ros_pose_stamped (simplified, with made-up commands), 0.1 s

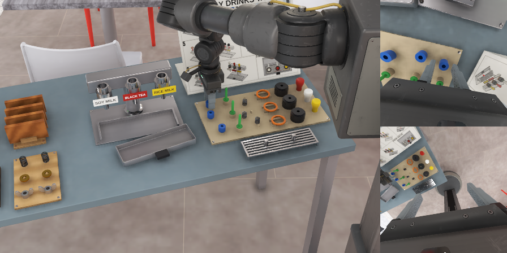R 457 -7 448, 0 0 -100, 0 -100 0, 110. L 505 435 27, 0 0 -100, 97 25 0, 40. Base. Camera -840 465 1131, 74 2 -67, 0 -100 -3
right_pose: {position: {x: 0.4566, y: -0.0071, z: 0.4475}, orientation: {x: 1.000, y: 0.000, z: 0.000, w: 0.000}}
right_gripper: {position: 0.1100}
left_pose: {position: {x: 0.5045, y: 0.4351, z: 0.0267}, orientation: {x: 0.611, y: 0.791, z: 0.002, w: 0.001}}
left_gripper: {position: 0.0401}
base: {forward: 0.0000, left: 0.0000, turn_left: 0.000}

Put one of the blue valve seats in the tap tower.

right_pose: {position: {x: 0.4567, y: -0.0070, z: 0.4475}, orientation: {x: 1.000, y: 0.000, z: 0.000, w: 0.000}}
left_pose: {position: {x: 0.5049, y: 0.4353, z: 0.0271}, orientation: {x: 0.611, y: 0.792, z: 0.002, w: 0.002}}
left_gripper: {position: 0.0171}
base: {forward: 0.0001, left: 0.0000, turn_left: 0.000}
